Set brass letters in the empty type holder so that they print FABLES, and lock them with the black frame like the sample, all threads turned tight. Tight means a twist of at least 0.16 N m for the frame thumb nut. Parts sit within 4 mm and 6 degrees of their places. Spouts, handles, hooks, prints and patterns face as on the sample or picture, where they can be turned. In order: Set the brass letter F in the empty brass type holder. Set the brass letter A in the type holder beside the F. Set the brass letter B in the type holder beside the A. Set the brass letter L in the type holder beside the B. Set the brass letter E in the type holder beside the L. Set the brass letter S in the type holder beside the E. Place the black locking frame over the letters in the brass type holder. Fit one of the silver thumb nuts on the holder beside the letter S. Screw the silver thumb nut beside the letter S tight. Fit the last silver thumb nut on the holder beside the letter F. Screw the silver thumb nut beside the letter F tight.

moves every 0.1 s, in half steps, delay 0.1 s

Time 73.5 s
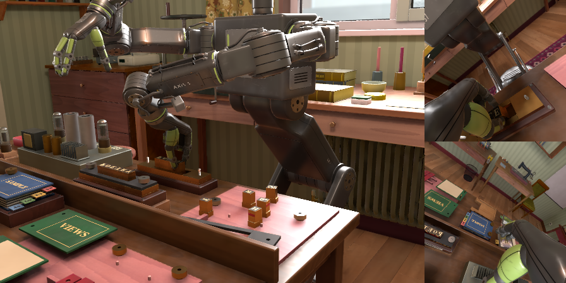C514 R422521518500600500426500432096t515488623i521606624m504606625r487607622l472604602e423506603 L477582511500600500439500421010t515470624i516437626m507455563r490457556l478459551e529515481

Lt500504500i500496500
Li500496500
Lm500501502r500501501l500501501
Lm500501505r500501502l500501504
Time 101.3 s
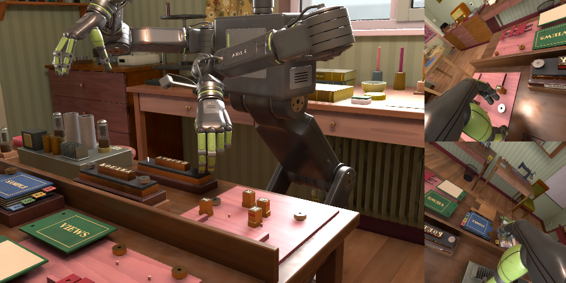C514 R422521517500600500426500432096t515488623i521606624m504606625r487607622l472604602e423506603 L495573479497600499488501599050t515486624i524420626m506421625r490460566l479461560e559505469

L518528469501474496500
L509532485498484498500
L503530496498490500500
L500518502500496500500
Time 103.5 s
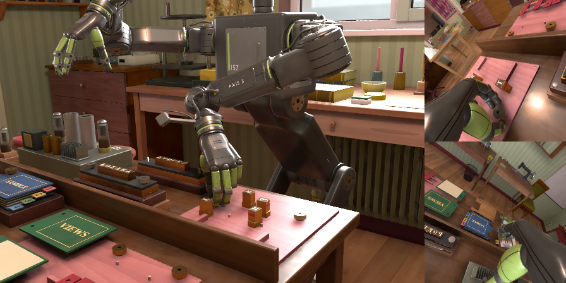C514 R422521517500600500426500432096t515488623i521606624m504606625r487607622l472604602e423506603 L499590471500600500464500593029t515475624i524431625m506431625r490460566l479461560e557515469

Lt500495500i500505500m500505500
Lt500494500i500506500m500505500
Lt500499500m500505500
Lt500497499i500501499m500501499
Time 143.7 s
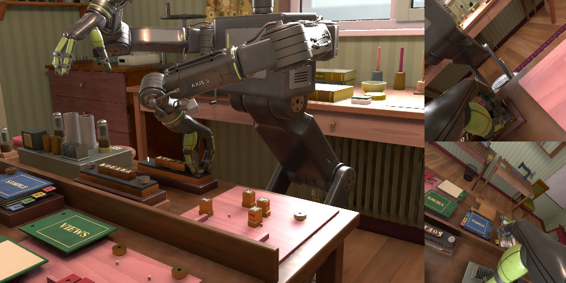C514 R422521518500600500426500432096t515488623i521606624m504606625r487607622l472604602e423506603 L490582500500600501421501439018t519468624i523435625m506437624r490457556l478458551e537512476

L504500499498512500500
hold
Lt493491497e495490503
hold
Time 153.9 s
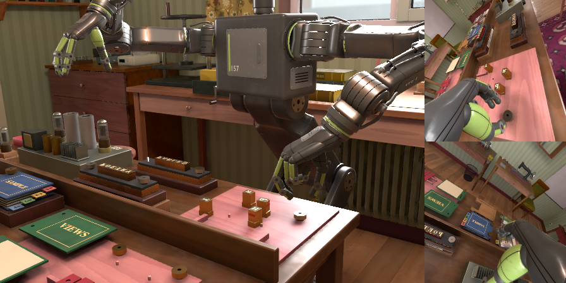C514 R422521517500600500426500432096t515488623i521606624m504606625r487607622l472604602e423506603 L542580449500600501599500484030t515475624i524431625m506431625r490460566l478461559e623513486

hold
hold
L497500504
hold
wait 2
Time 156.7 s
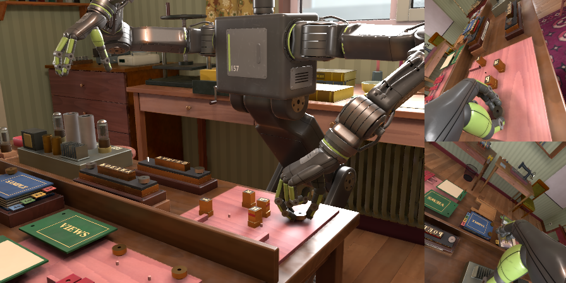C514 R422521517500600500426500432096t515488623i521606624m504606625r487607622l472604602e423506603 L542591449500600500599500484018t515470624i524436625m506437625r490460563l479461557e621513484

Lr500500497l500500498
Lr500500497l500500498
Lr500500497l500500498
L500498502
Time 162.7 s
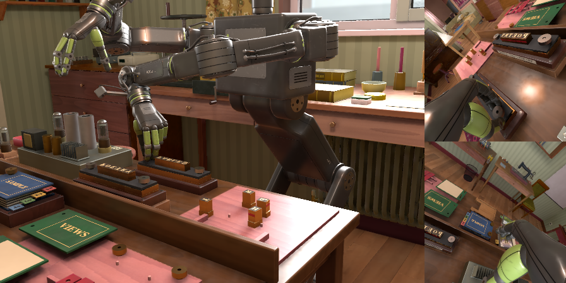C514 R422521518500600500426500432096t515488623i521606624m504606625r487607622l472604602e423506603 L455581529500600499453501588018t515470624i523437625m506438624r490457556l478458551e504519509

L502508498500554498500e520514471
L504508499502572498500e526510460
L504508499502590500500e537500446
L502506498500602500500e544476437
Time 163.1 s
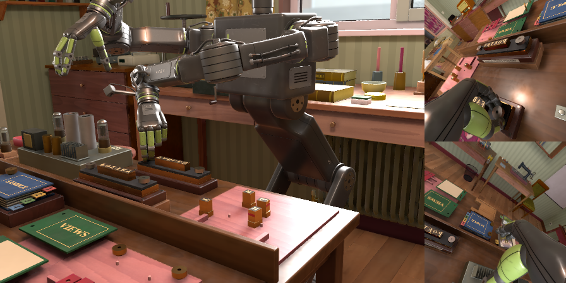C514 R422521518500600500427500432096t515488623i521606624m504606625r487607622l472604602e423506603 L455581529501600500495500600018t515470624i523437625m506438624r490457556l478458551e509520501

L502506498500610500500
L502508498500612500500i500504498m499503499
L504508499500612500500
L504506499500612498500
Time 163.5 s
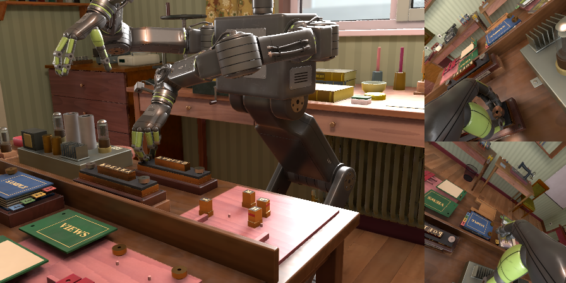C514 R422521518500600500427500432096t515488623i521606624m504606625r487607622l472604602e423506603 L455582529500600500560500580018t515471624i523438625m506438624r490457556l478458551e517516491

L502506498500612498500e573474444
L502506498502610500500
Re502496498 L504506499502594500500e546466472
L504506499502576500500
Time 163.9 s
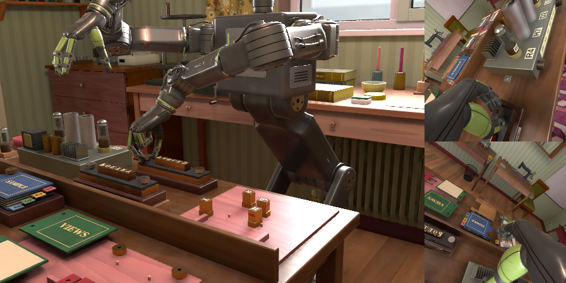C514 R422521518500600500426500432096t515488623i521606624m504606625r487607622l472604602e423506603 L455582529501600500600499503017t515470624i524437624m505438624r490457556l478458551e533509478

L504506501500568500500
L502506498500564500500
L500506498502558500500
L500506498502554500500
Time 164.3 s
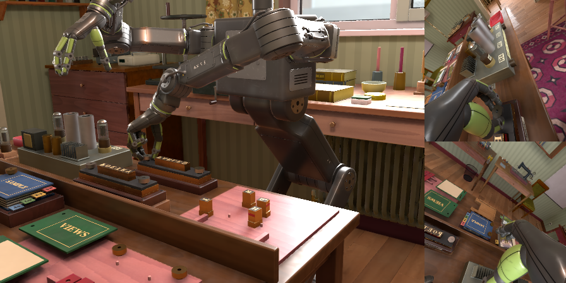C514 R422521518500600500426500432096t515488623i521606624m504606625r487607622l472604602e423506603 L455582528501600499590499456017t515469624i524436624m505438624r490457556l478458551e534505478

L502506500500554500500e505558493
L502506500500562500500e500590500
Re501502496 L502506498500576500500e487600514
L502506498500588498500
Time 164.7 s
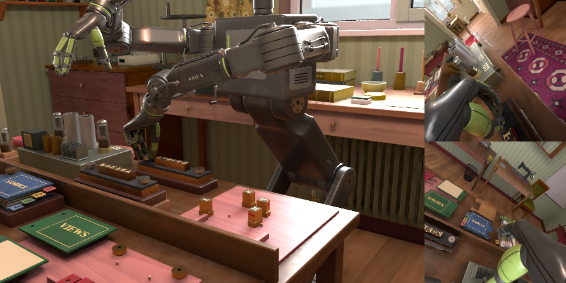C514 R422521518500600500427500432096t515488623i521606624m504606625r487607622l472604602e423505603 L454582529501600499568499427017t516469624i524436625m505438624r490457556l478458551e535516477

L502506500500600498500
L502506500502608498500
L504506501502612498500
L504506501500612500500
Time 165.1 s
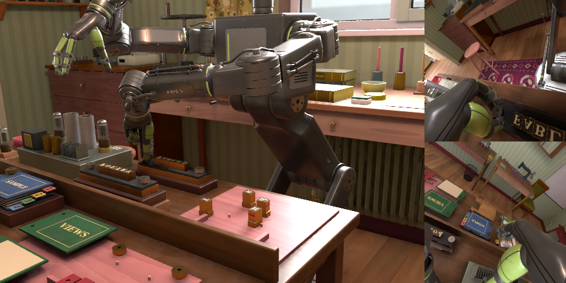C514 R422521518500600500426500432096t515488623i521606624m504606625r487607622l472604602e423506603 L454582528501600500494500400017t515469624i524436625m505437625r490457556l478458551e519527491

L504506501500612500500e413482594
L504504501500608498500
L504504501498592498500
L504504501498568500500
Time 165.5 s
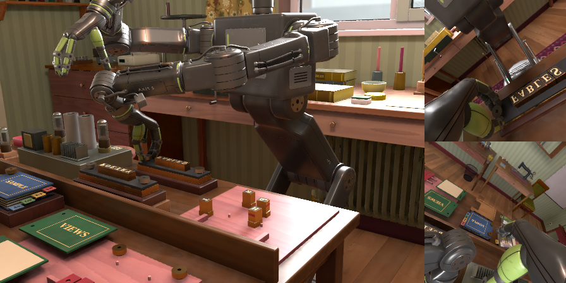C514 R422521518500600500426500432096t515488623i521606624m504606625r487607622l472604602e423506603 L454582529500600500425500434017t515469624i524436625m505437624r490457556l478458551e504524509

L504504499500538500500
L504504499500514500500
hold
hold
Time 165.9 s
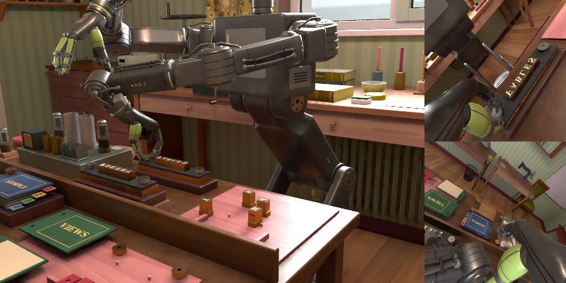C514 R422521518500600500426500432096t515488623i521606624m504606625r487607622l472604602e423506603 L454582529500600500412500453017t515469624i524436624m505437625r490457556l478458551e503523512

L504504501498494500500t500493498i499504499m501503499
L504504499498484500500t500498500i500501500m500501500
L504500499500460500500t500501500i500499500m500499500
L504496499500436500500t500502500i500498500m499498500e530498449
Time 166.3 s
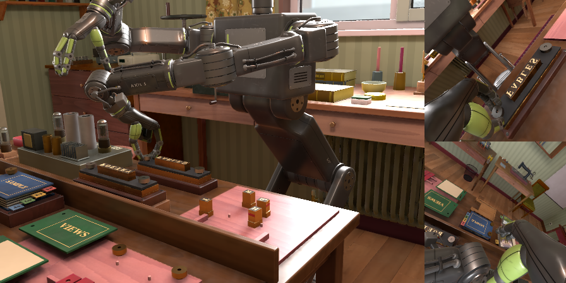C514 R422521518500600500426500432096t515488623i521606624m504606625r487607622l472604602e423506603 L454582529500600499416500446019t514470624i524436625m506437625r490457556l478458551e504524509

L504494499500416500500i500498500
L502492498500402502500m500499500
L504496499500396502500e575508412
L504498499500394502500t501501500i500501500m500499500r500501501l500501501
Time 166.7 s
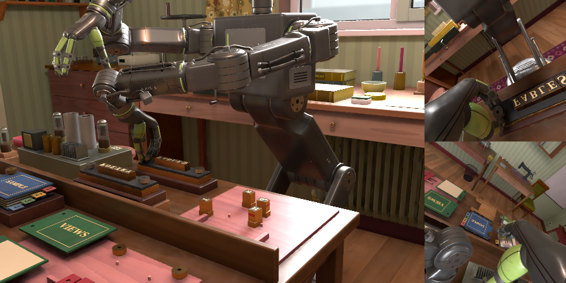C514 R422521518500600500426500432096t515488623i521606624m504606625r487607622l472604602e423506603 L454581529501600499456499410022t514472624i524434625m505435625r490457556l478458551e513525497

L504500501502394502500e583498428
L502500500502396502500
L502500500502404502500
L502500500502412502500e545456466
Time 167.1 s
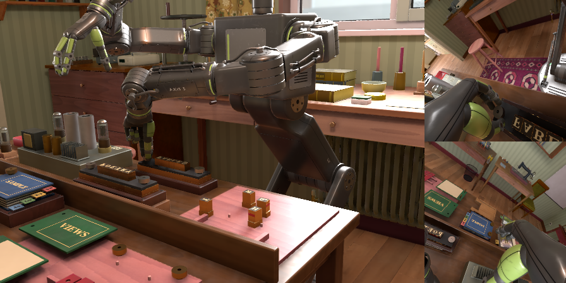C514 R422521518500600500427500432096t515488623i521606624m504606625r487607622l472604602e423506603 L455580528501600499539499408024t515473624i524434625m505434625r490458557l478459552e533524480

L502500500500422502500
L502500500500428500500e517442487
L502502500500434500500e505448495
L502502500500436500500i499502500
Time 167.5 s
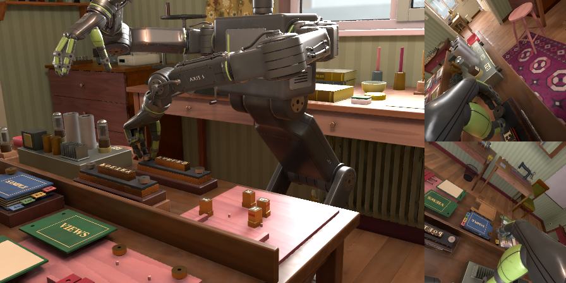C514 R422520518500600500426500432096t515488623i521606624m504606625r487607622l472604602e423506603 L455580528501600499582499443024t515473624i525434625m505434625r490458557l478459552e537512476

L504504503500434500500
L502500502500430502500
L502500500500426502500
L500502498500412502500i500502499
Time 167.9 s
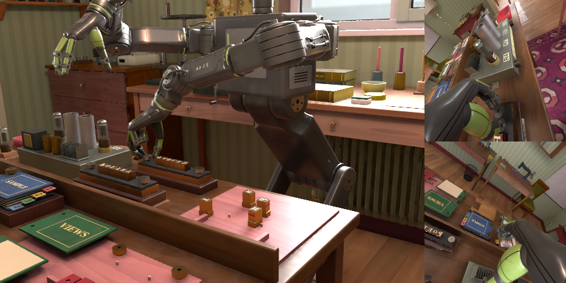C514 R422521518500600500426500432096t515488623i521606624m504606625r487607622l472604602e423506603 L455580529501600499599499488023t515473624i524435625m505434625r490458557l478459552e535513477

L500502500500400502500e447520533
L502502502500396502500
L502500500498396500500e429516554
L502502500498394500500
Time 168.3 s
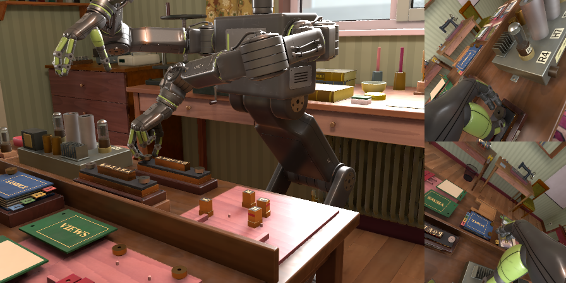C514 R422521518500600500426500432096t515488623i521606624m504606625r487607622l472604602e423506603 L455580529500600500582500557023t515473624i524436624m505434625r490458557l478459552e523518486

L502502502498394500500e433524567
L504502503500394500500i500499500e439516568
L504502501500396500500
L502506500500396500500e451508566
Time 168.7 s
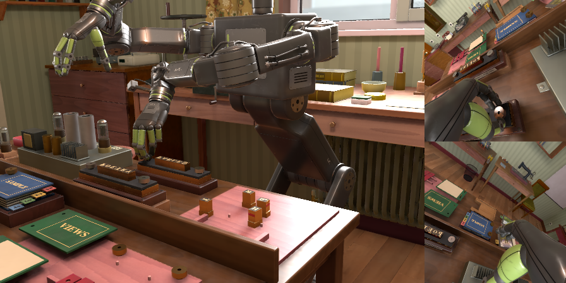C514 R422521518500600500426500432096t515488623i521606624m504606625r487607622l472604602e423506603 L455580529500600500519500598023t515473624i524436624m505434625r490458557l478459552e510524500

L502512502500400500500e454482563
L502510500498416500500e464472550
L504508501500440500500r500500501l501500501e478478532
L504506499500468500500
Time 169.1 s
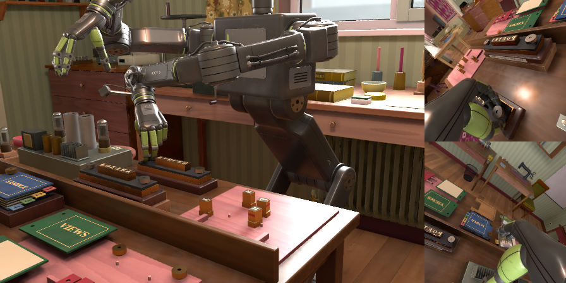C514 R422521518500600500426500432096t515488623i521606624m504606625r487607622l472604602e423506603 L454582529501600499454501589023t515473624i524435624m505435624r490458557l478459552e503520510

Lr500500501
L504502499m501497501
hold
Lt500496500i500502501m501502501r500502508l501502507
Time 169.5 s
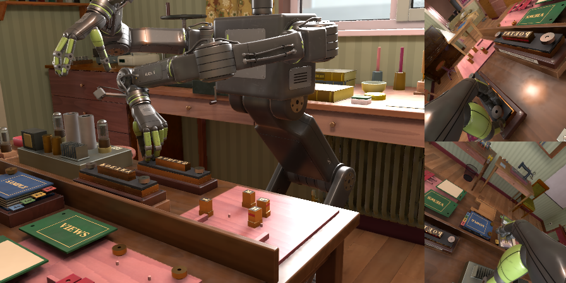C514 R422521518500600500426500432096t515488623i521606624m504606625r487607622l472604602e424506603 L455582529501600499446501584023t515473624i524435624m506436624r490458558l478459553e503520511

L502502498500508502500
L502502498500516500500t500499501i500503501m500504501
L502502498502528500500t500498500i499500500m500501500
L502502498502540500500t501493498i499502499m500501499r500500499l500500499e512496478
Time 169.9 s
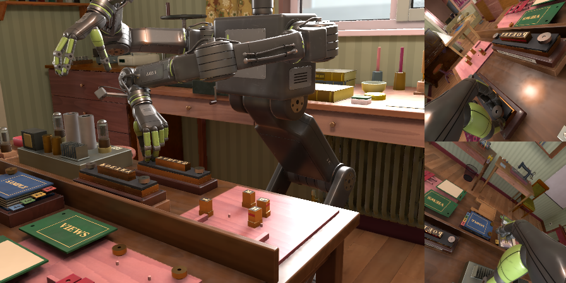C514 R422521518500600500427500432096t515488623i521606624m504606625r487607622l472604602e424506603 L455582529501600499451501587020t515472625i524436626m506438626r490460566l479461559e503520510

L502502500500556500500t501488497i499504499m500503498r500500497l500500497e518500471
L502502498500572500500t501488497i499505499m500504498e528510458
L502502498500590500500t501488497i499506498m500505498r500500497l501500497e536504448
L502502498500602500500r500500497
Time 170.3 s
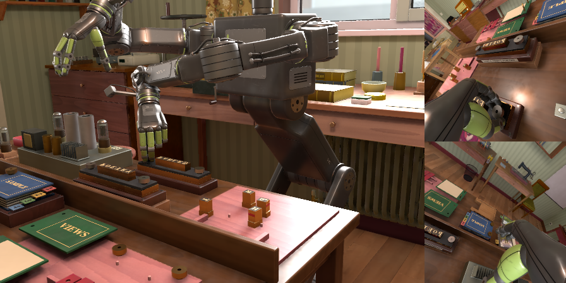C514 R422521518500600500426500432096t515488623i521606624m504606625r487607622l472604602e423506603 L455582529501600500497500600018t515470624i523436626m506438625r490460563l479461557e509521501

L502502498500608500500r500500497l501499498
L502502498502610500500t500488497r500500497l500500498
L502502498502610500500
L502502498500610500500r500499497l500500498
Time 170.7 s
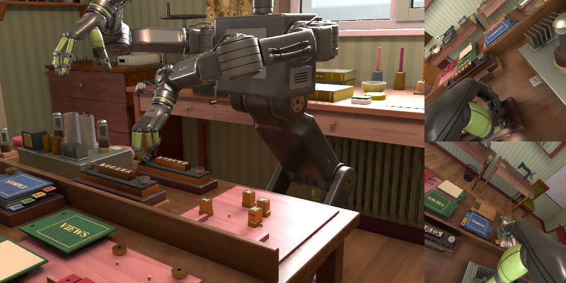C514 R422521518500600500426500432096t515488623i521606624m504606625r487607622l472604602e423506603 L455582529501600500570499571018t516470624i523436625m506438625r490460560l479461554e522516486

L502502498500610500500e571474448
L502502500500608498500
Re500496500 L502502500502590500500t499489497r499499499l500499499e541466475
L502502500502576500500
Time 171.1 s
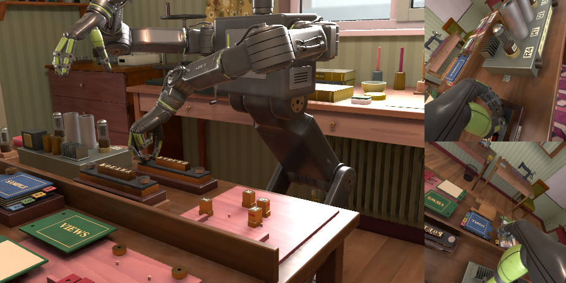C514 R422521518500600500426500432096t515488623i521606624m504606625r487607622l472604602e423506603 L455582529501600499600499509018t516469624i524435625m506438625r490459558l479460552e532512479

L502502500502568498500
L502502500502562498500t499491497i499508498m500506498r500499499l500499499
L500500500502556500500
L500500500502556500500e505536497
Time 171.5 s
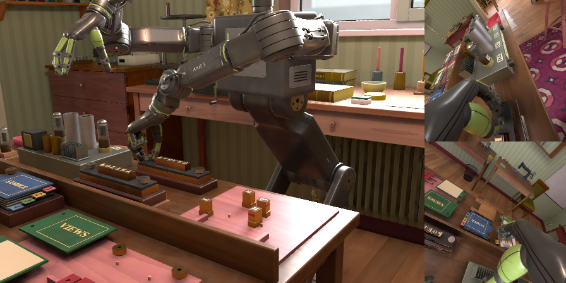C514 R422521518500600500426500432096t515488623i521606624m504606625r487607622l472604602e423506603 L455582528501600499591499458018t515469624i524435625m506437625r490459557l478459551e535506478

L502502500500558498500e502572498
L502500500500566498500e497592506
L502502498502578498500e480590521
L504502499502588498500t501490498r500499499
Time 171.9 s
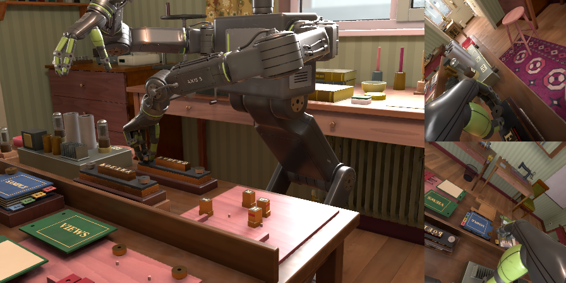C514 R422521518500600500426500432096t515488623i521606624m504606625r487607622l472604602e423507603 L454582528500600499558499419018t514470624i524436625m506438625r490458556l478459551e534523479

L504502501500598498500i499506499
L502502500500608498500
L504502501501612496500
L504502501500610498500e408482589
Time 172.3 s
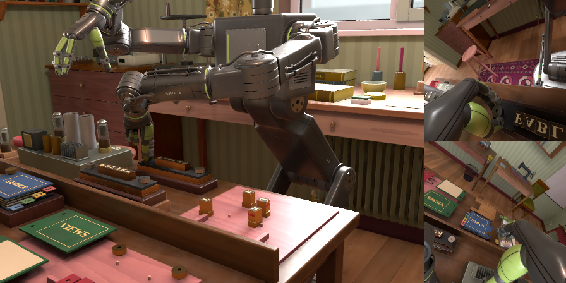C514 R422521518500600500426500432096t515488623i521606624m504606625r487607622l472604602e423506603 L454582529500600500488500401018t514469624i524436626m506437625r490457556l478459551e518527492

L504502501498610500500
L504502501498604500500
L504502499500584498500
L504502499500558498500t502489497i499506498
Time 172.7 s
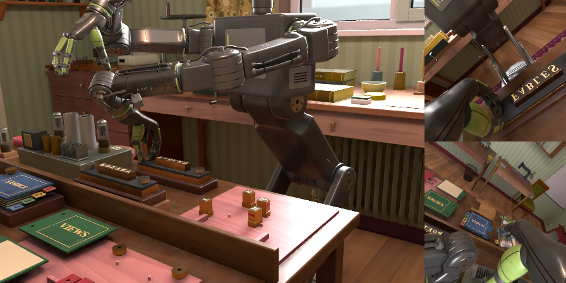C514 R422521518500600500426500432096t515488623i521606624m504606625r487607622l472604602e423506603 L454582529500600500422500437018t514470624i524436626m506438625r490457556l478459551e504524510

L504502499498530500500
hold
hold
hold
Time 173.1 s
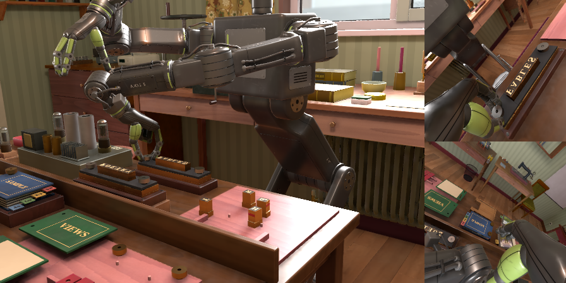C514 R422521518500600500426500432096t515488623i521606624m504606625r487607622l472604602e424506603 L454582529501600499411500454018t514470624i524436625m506438625r490457556l478459551e502524513

L504502499500492500500t501493498i500504499m500504499
L504500499500482500500t500499500i500501500m500501500
L504496499500460502500t500502500i500498500m500498500e516494466
L502494498500436502500t501503500i500496500m500496500
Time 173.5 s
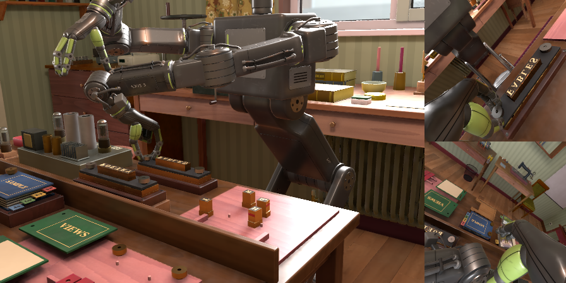C514 R422521518500600500426500432096t515488623i521606624m504606625r487607622l472604602e424506603 L454582529501600499416500446020t513471625i524436626m506437626r490457556l478459551e504524510

L503492496502414502500t501503500i500496500
L504492499502400502500i500498500e565508412
L504494501500394502500e578504411
L502498502502392502500
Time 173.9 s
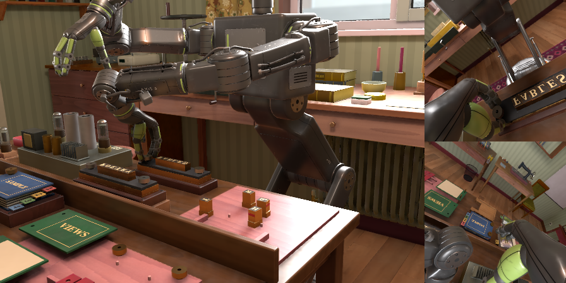C514 R422521518500600500427500432096t515488623i521606624m504606625r487607622l472604602e423506603 L454581528501600499455499411027t514474625i524432626m506432626r490457556l478459551e513525497

L502500502502392502500m500501499
L504498501502394502500e581490438
L504498503502402502500
L502498502504408503500e547456464
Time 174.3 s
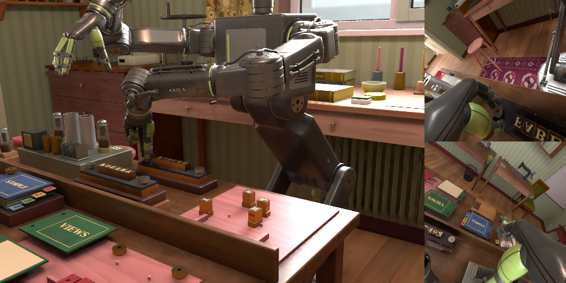C514 R422521518500600500427500432096t515488623i521606624m504606625r487607622l472604602e423506603 L455581528501600498539498408027t514474625i524432626m506432625r490457556l478459551e533524480

L502498502502416502500
L504498503502426502500e523464484
L504500503502430502500e518494491
L502502502500428500500
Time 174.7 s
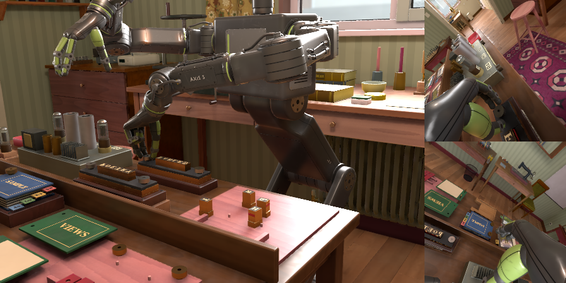C514 R422521518500600500426500432096t515488623i521606624m504606625r487607622l472604602e423506603 L455580528501600499583499445027t514474625i524432626m506433625r490457556l478459551e539518476

L502502502500426500500
L502504502500424502500m500499500r500500501
L500500502500416502500r500501502l500501501
L500500500500404502500
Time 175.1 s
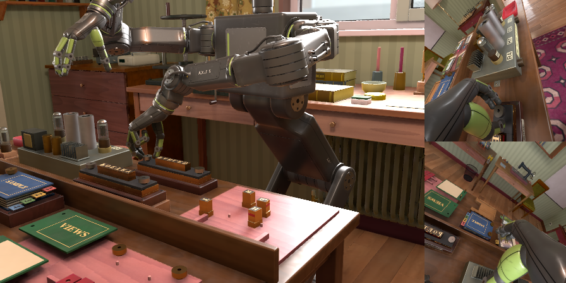C514 R422521518500600500426500432096t515488623i521606624m504606625r487607622l472604602e423506603 L455580528501600500600499497027t514474625i524432626m506433625r490457556l478459551e536521478

L502500502498396502500r500501502l501502502e438518539
L502502502498394502500t501500500r500501504l501501505
L500502502498394500500
L502502502500394500500l500500503e426512568
